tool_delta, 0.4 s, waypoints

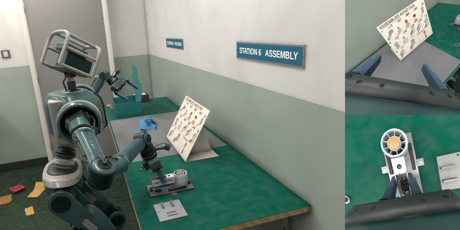R -92 637 1213, 32 94 11, 28 2 -96, 30. L -286 378 1875, 79 58 -20, -49 41 -77, 110. Base. Camera 694, -2 28 96, 100 7 0

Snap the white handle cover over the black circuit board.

R497500509501500500471 L500500500 B500500500
